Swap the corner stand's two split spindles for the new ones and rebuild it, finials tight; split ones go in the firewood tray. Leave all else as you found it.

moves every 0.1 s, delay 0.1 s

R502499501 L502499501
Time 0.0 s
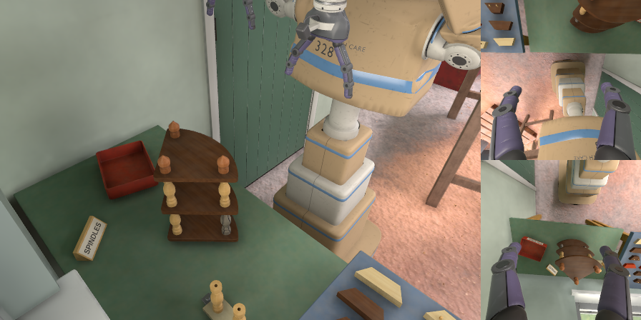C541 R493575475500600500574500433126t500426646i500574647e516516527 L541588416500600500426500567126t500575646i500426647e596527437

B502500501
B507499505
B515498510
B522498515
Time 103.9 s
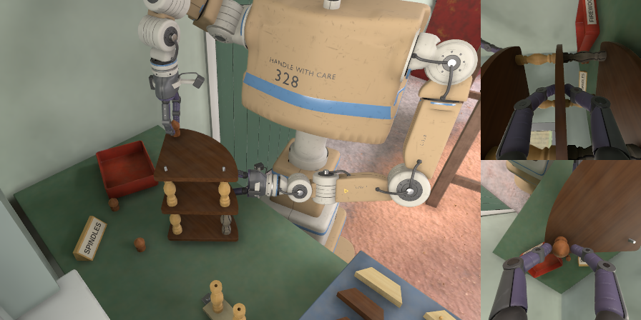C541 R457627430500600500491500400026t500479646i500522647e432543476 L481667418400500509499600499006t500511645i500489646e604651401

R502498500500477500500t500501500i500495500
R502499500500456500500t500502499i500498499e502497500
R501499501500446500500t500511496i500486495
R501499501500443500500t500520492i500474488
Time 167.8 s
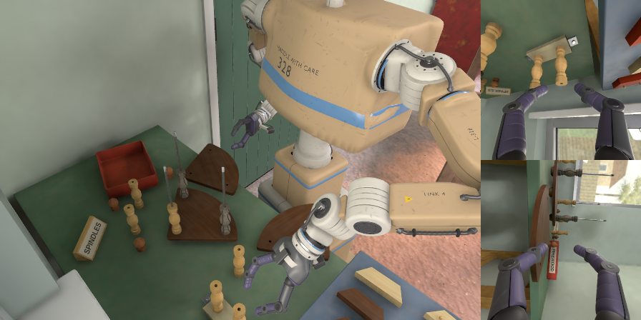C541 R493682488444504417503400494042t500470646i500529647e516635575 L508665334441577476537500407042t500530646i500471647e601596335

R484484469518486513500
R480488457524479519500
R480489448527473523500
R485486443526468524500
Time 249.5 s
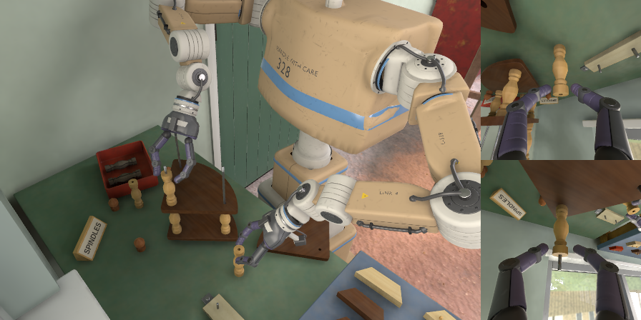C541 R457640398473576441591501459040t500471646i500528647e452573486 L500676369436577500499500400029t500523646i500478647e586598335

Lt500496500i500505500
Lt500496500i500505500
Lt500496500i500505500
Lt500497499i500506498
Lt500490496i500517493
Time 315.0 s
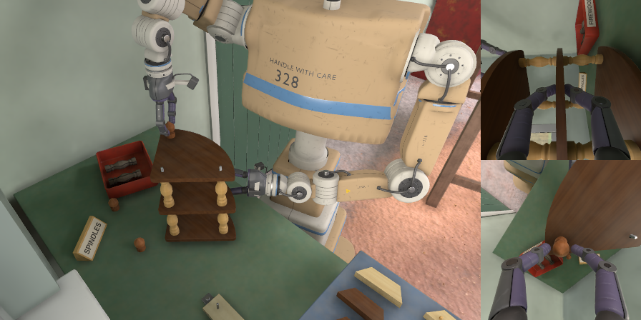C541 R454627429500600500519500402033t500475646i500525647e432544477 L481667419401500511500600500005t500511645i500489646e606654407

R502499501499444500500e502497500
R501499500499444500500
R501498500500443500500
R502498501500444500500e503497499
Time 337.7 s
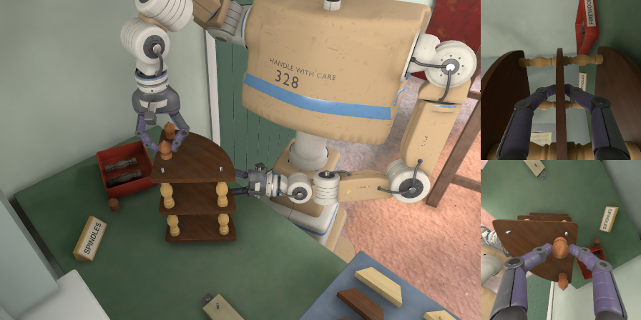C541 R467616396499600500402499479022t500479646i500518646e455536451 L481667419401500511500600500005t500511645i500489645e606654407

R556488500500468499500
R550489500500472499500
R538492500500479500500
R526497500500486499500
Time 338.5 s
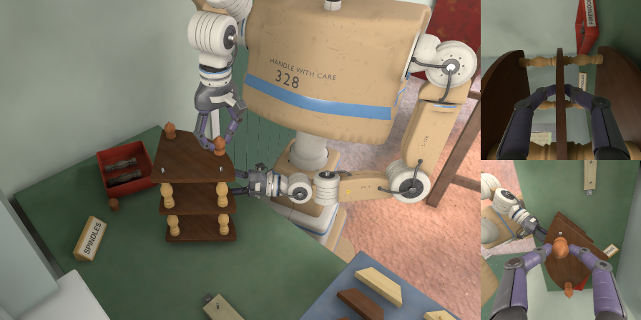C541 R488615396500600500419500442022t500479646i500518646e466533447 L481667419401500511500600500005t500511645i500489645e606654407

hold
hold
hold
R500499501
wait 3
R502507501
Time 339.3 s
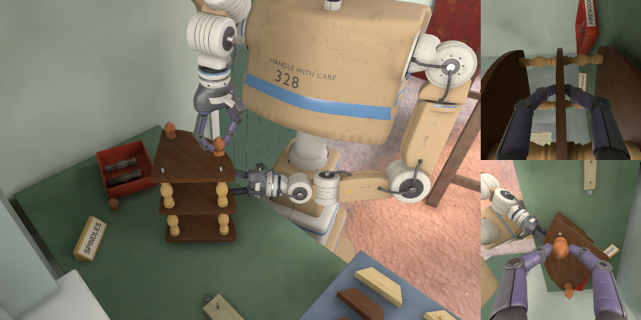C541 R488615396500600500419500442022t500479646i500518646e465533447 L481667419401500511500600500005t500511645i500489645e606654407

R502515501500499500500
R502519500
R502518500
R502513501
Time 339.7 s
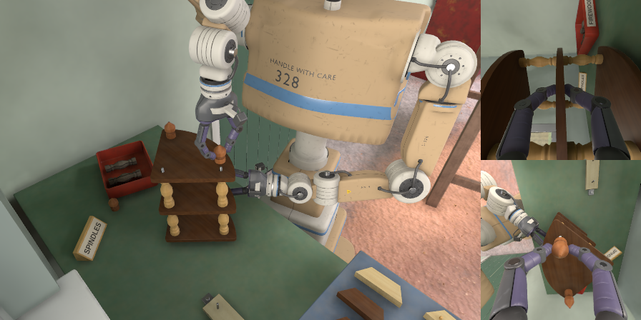C541 R489623396500600500419500441022t500479646i500518646e464536444 L481667419401500511500600500005t500511645i500489645e606654407

R501507502
R500504502
R500504501
hold
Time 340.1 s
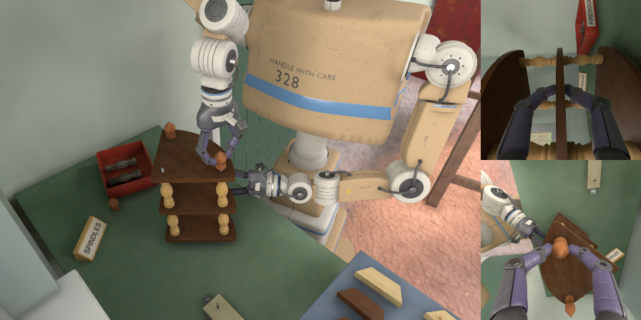C541 R488626396500600500419500441022t500479646i500518646e463538443 L481667419401500511500600500005t500511645i500489645e606654407

hold
hold
R501499501500513500500
R501499501500535500500
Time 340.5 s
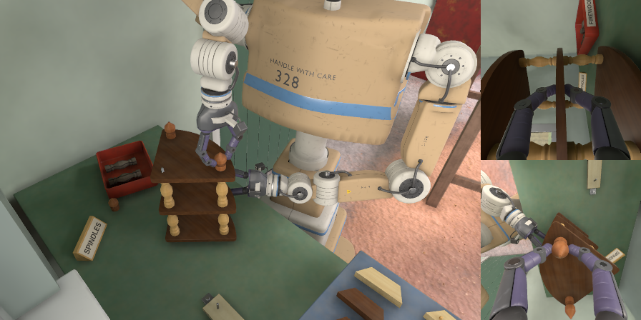C541 R489626396500600500412500453022t500479646i500518646e463538443 L481667419401500511500600500005t500511645i500489645e606654407

R500500501500550501500
R501500501500556501500
R501500502500558500500
R500500502500556500500
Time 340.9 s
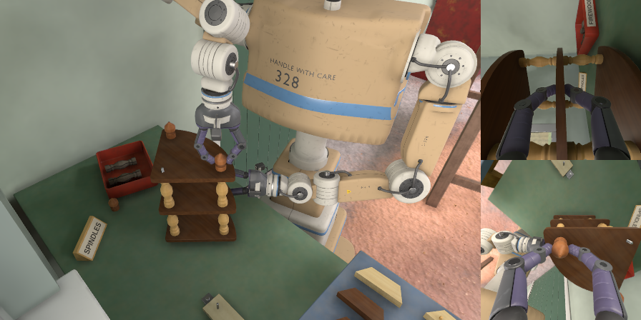C541 R489626396500600500403500523022t500479646i500518646e460542441 L482667419401500511500600500005t500511645i500489645e606654407

R500500502500556500500
R501500501500557500500
R502500502501557500500
R501500502501557501500
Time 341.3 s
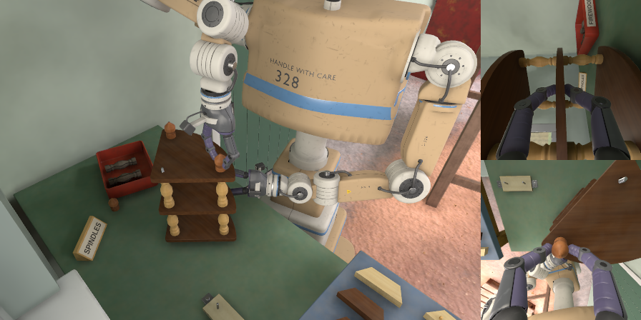C541 R489627396501600500451500587022t500479646i500518646e457547439 L481667419401500511500600500005t500511645i500489645e606654407

R501500501500557501500
R502500501500557500500
R501499501500558500500
R501498501500557500500
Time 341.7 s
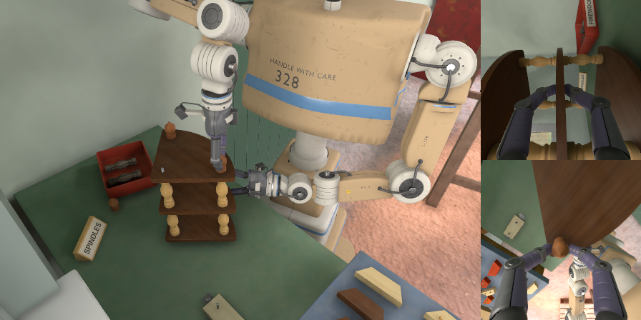C541 R489627396500600500533500594022t500479646i500519647e456551438 L481667419401500511500600500005t500511645i500489645e606654407

R501499501500556500500
R502500501501557500500
R502500501501557500500
R501500501500556500500
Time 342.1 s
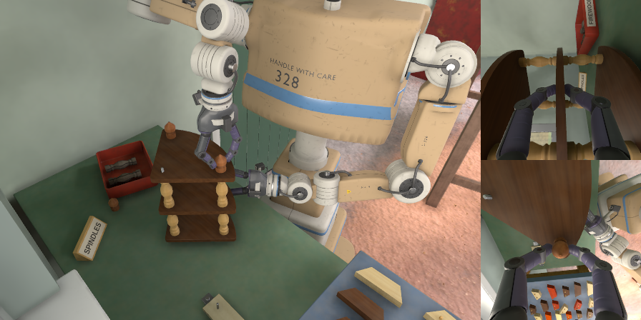C541 R489627396500600500592500540022t500479646i500518647e456552437 L481667419401500511500600500005t500511645i500489645e606654407

R501500501500557500500
R501500501500557500500
R501500500501556500500
R501500500501556500500
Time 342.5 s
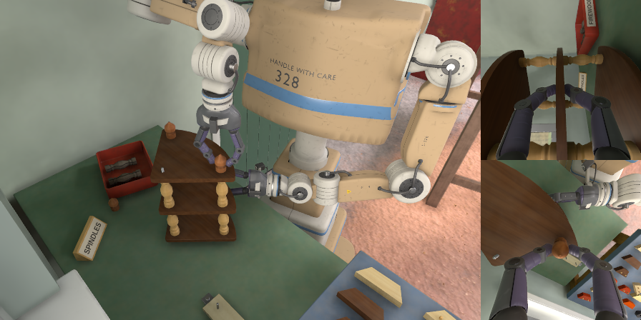C541 R489627396500600500591500458022t500479646i500518647e456552437 L481667419401500511500600500005t500511645i500489645e606654407

R501500500500557500500
R501500501500556500500
R501500501500557500500t500508497i500490497
R500499501500557500500
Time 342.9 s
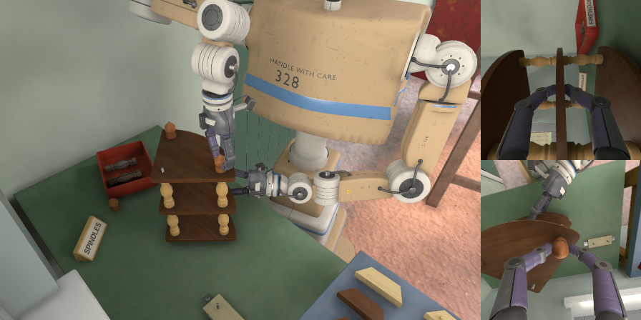C541 R489627396500600500529500404022t500479646i500518647e456552437 L481667419401500511500600500005t500511645i500489645e606654407

R500499501500544500500
R501500501500523500500
hold
hold
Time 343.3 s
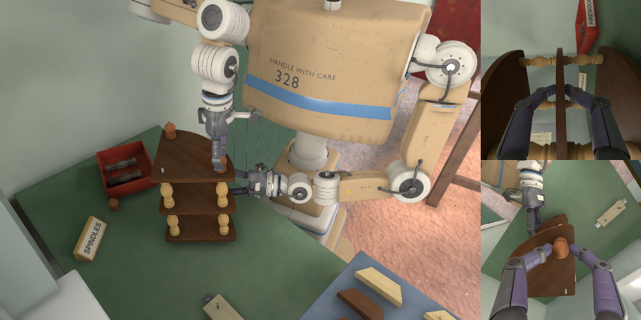C541 R489628396500600500490500401022t500480645i500519647e456552437 L481667419401500511500600500005t500511645i500489645e606654407

Rt500506498i500492497
Rt500502499i500497499
Rt500499500i500501500
Rt500497500i500503500
Rt500496500i500504500
hold
Ri500504500
hold
R500498501500496500500e503494501
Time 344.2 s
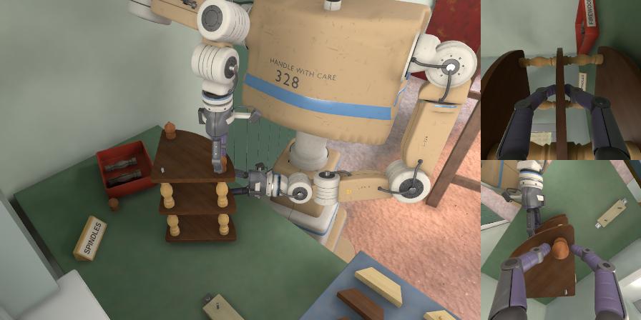C541 R489628396500600500490500400033t500475645i500524647e456552437 L481667419401500511500600500005t500511645i500489645e606654407

R501498501500477500500e507482506
R501498501500456500500t500500501
R501499501500446500500
R500499501499444500500e505491504
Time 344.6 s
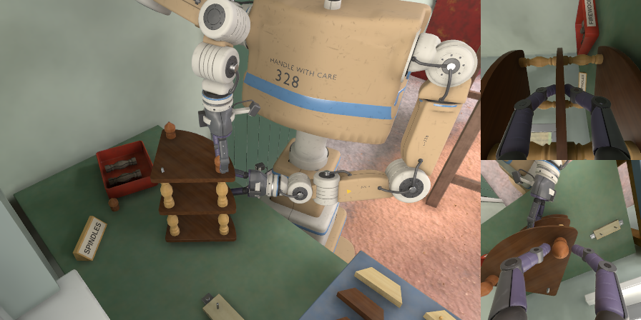C541 R489628396500600500552500415034t500475646i500525647e458546439 L481667419401500511500600500005t500511645i500489645e606653407

R500499501499444500500
R501499501500444500500
R501498501500443500500
R501498501500443500500e506491504
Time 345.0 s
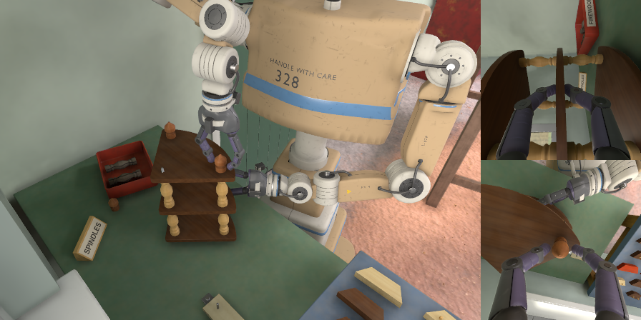C541 R489628396500600500596500471034t500475646i500525647e460543441 L481667419401500511500600500005t500511645i500489645e606653407

R501499501500444500500
R501499501500443500500
R501499501500443500500
R501498501500443500500e508490504
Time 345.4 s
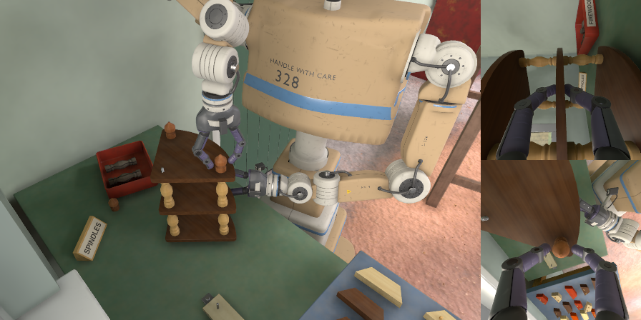C541 R489628396500600500586500552034t500475646i500525647e463539442 L481667419401500511500600500005t500511645i500489645e606654407

R501498501500444499500
R500498501500444499500
R500499501499443500500
R501499501499443500500e510491504
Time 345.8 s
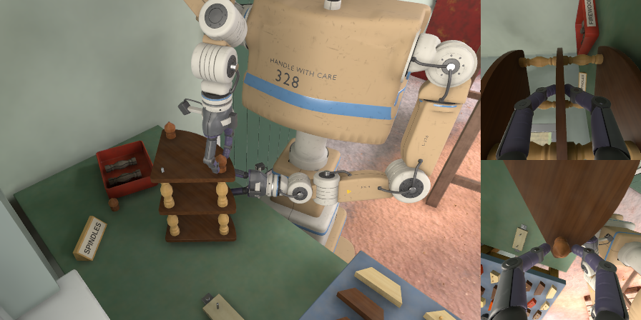C541 R489628396500600500508500600034t500475646i500525647e466535444 L481667419401500511500600500005t500511645i500489645e606653407

R501499501500443500500
R501499501500444500500e505497501
R501499501499444500500
R500499501499445500500e501500500
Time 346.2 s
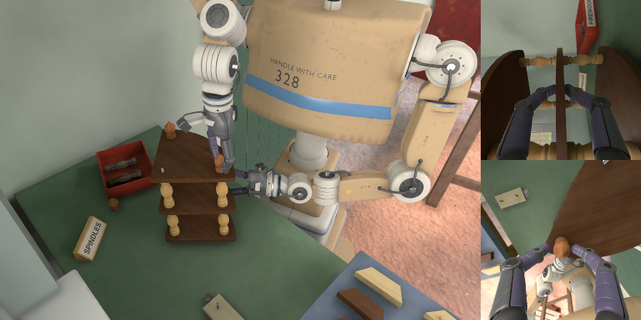C541 R489628396500600500440500580034t500475646i500525647e469533445 L481667419401500511500600500005t500511645i500489645e606653407

R500498501500443500500e499502499
R501498501500443500500e498503498
R501499501500444499500
R501499501500443500500e501500499
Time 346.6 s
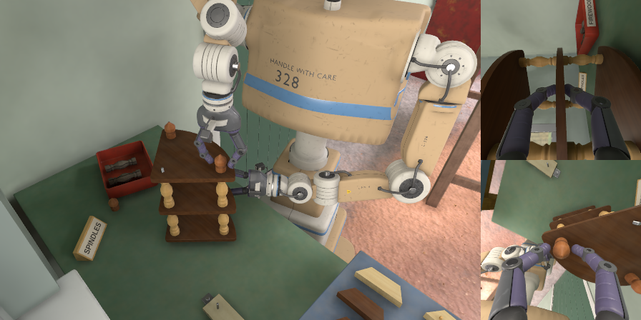C541 R489628396500600500400500499034t500475646i500525647e469533445 L481667419401500511500600500005t500511645i500489645e606654407

R501499501500443500500
R501499501500447500500
R500498501500467500500
R500498501500487500500
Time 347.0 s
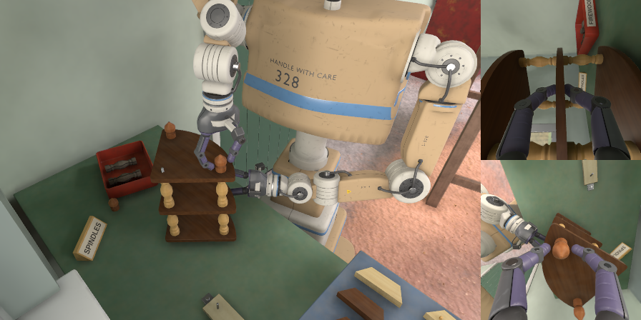C541 R489628396499600500419500441034t500475646i500525647e471531446 L481667419401500511500600500005t500511645i500489645e606653407

hold
R501499501
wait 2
R501498501t500506500i500495500
R501496502
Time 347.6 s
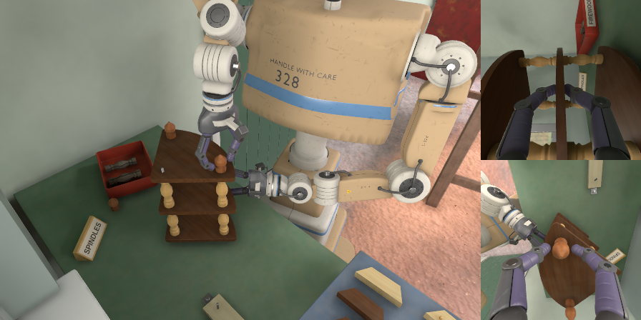C541 R489628396500600500419500441032t500476646i500525647e471531446 L481667419401500511500600500005t500511645i500489645e606654407

Rt500506500i500495500
R500498501500504500500t500506500i500495500
R500499501500523500500t500505498i500493498
R500499501500543500500t500515493i500479491
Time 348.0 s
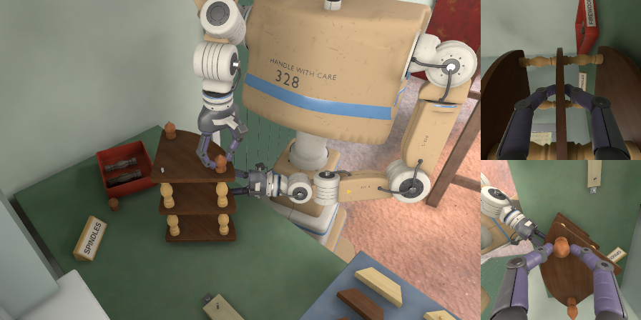C541 R489627396500600500412500453023t500481647i500521647e470532446 L482667419401500511500600500005t500511645i500489645e606653407

R500499501500552500500t500524488i500466482
R501498501500556500500t500526486i500463479
R501498501500555501500t500526487i500463480
R501498501500556501500
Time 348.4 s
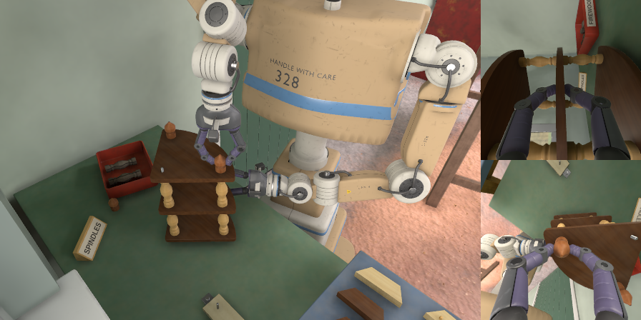C541 R489627396500600500405500530020t500483645i500519646e466535444 L481667419401500511500600500005t500511645i500489645e606654407

R501498501500555500500
R501498501500556500500
R501498502500555500500
R501498502500555501500
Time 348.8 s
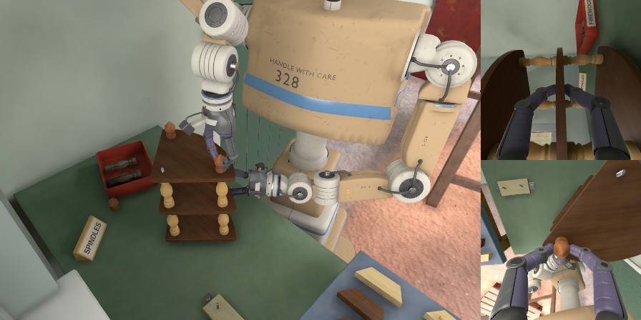C541 R489627396500600500457500590020t500483645i500519646e462539442 L481667419401500511500600500005t500511645i500489645e606654407

R501498501500555501500
R501498501500555500500e497506496
R501498501500556500500
R501498501500556500500e499504498
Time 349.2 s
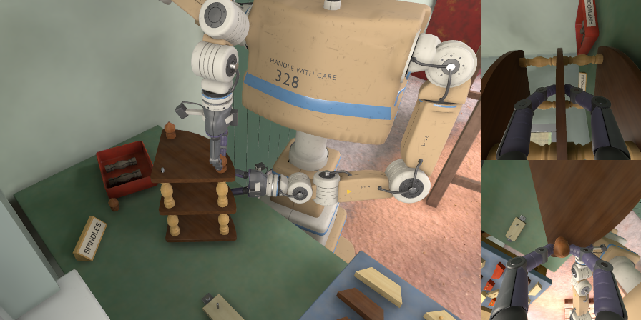C541 R489627396500600500537500593020t500483645i500519646e460542441 L481667419401500511500600500005t500511645i500489645e606653407

R501498501500555500500e500502499
R501498501500556500500e501499500
R502498501500556500500e501500499
R502498501500555500500e501502498
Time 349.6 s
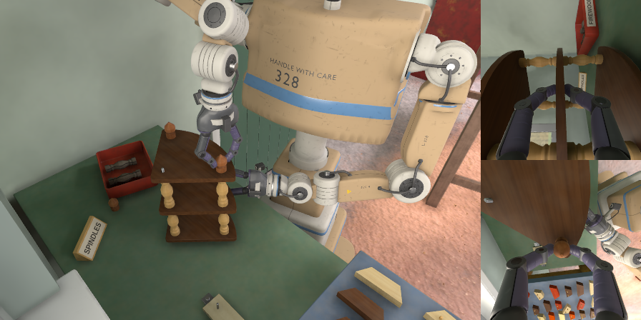C541 R489627396500600500596500527020t500483645i500519646e460543441 L482667419401500511500600500005t500511645i500489645e606653407

R501498501500555500500e501500499
R501498500500555500500e501500499
R501498500500556500500e502499499
R501497500500555500500
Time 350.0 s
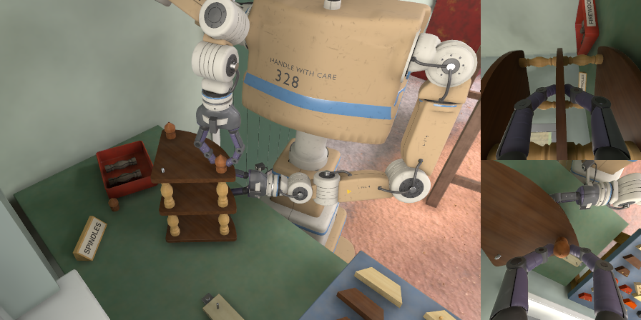C541 R489627396500600500586500449020t500483645i500519646e460542441 L482667418401500511500600500005t500511645i500489645e606653407

R501497500500555500500e501500500
R501498500500557500500
R501498501500555500500e502499500
R501497501500551500500
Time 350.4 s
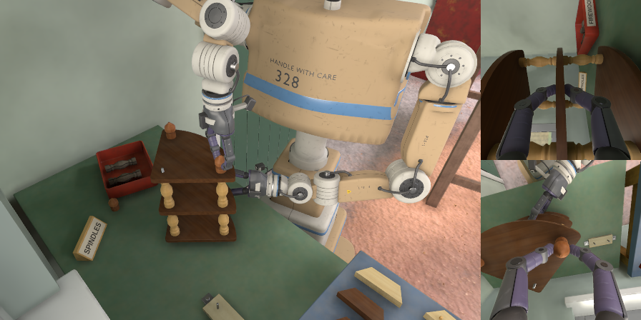C541 R489627396500600500530500405020t500482645i500519646e460543441 L482667418401500511500600500005t500511645i500489645e606654407

R501497500500532500500
R501498500500513500500
hold
hold
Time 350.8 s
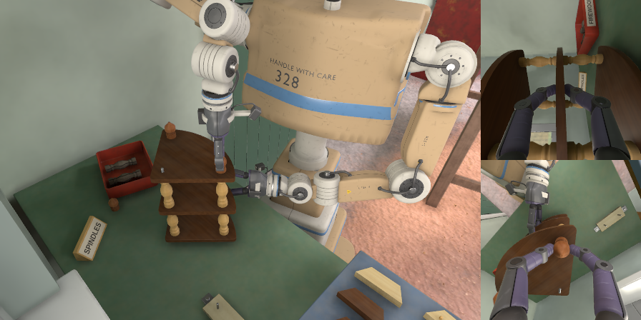C541 R489627396500600500501500400020t500482645i500519646e460544440 L482667418401500511500600500005t500511645i500489645e606654407

Rt500520491i500471486
Rt500507498i500490497
Rt500499500i500501500
Rt500497500i500503500
R501498501t500496499i500505500
hold
Ri500502500
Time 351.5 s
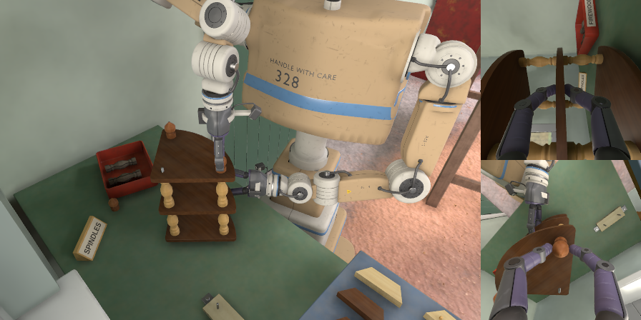C541 R489627396500600500502500400030t500477645i500524646e460544440 L481667419401500511500600500005t500511645i500489645e606654407

Rt500498500i500501500
R501499501499496500500i500501500e502497501
R501499501499476500500e503494503
R500499501500456500500t500499501
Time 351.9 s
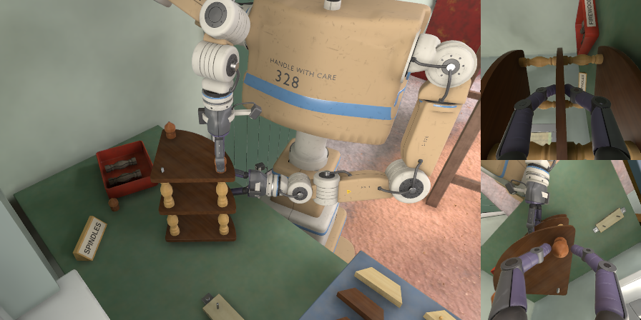C541 R489627396500600499516500401032t500476645i500524646e460542441 L481667419401500511500600500005t500511645i500489645e606654407

R501499501500446500500
R501498501500443500500
R501498501500443500500e508490504
R501499501500443500500
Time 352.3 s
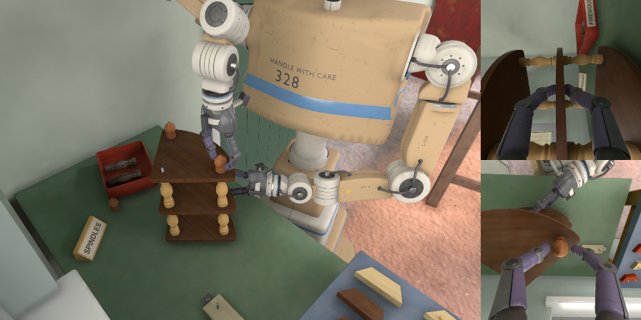C541 R489627396500600500583500444033t500475646i500525646e463539443 L481667419401500511500600500005t500511645i500489645e606653407

R501499502500444500500
R500498501500443500500
R500498501500443500500e509492504
R501499501500443500500
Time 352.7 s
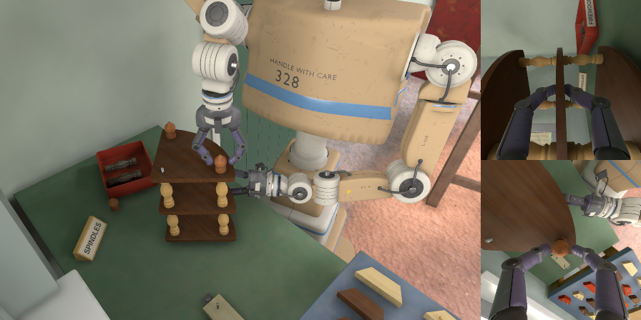C541 R489627396500600500597500524033t500475646i500525646e466535444 L481667419401500511500600500005t500511645i500489645e606654407

R501499501500444500500
R501499501500444499500
R500499501499444499500
R500498501499443500500e503497501
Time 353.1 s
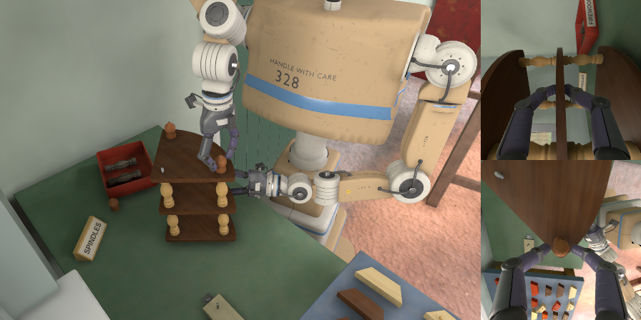C541 R489627396501600500547499588033t500475646i500525646e469533446 L481667419401500511500600500005t500511645i500489645e606654407

R501498501500444500500e501500498
R501499501500443500500e500502498
R501499501499443500500
R501499501499443500500e500501499
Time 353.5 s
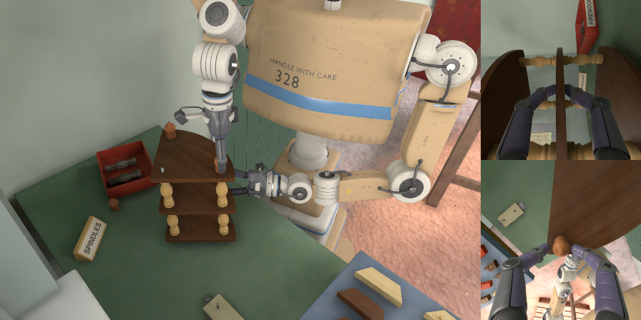C541 R489627396500600500466500594033t500475646i500525646e469532446 L481667419401500511500600500005t500511645i500489645e606654407

R501498501500444500500
R500499501500443500500e499502498
R500499501500443500500e498503498
R500499501500444500500
